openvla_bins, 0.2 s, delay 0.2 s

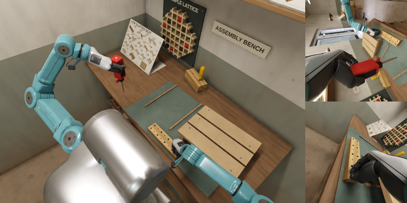R 126 272 940, 0 64 77, -26 -74 62, 0, tips 15 37 125, 24 52 125, 6 52 125. L -157 -162 799, 50 -8 86, -78 -48 40, 36, tips 15 -21 124, 24 -72 126, 6 -71 125. Base. Camera 959, 0 -64 -77

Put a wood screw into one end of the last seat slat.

128 128 128 128 128 128 0 128 128 128 128 128 128 128 128 128 128 128 128 128 128 128 54 128 128 128 128 128 128 128 128 128 128 128 128
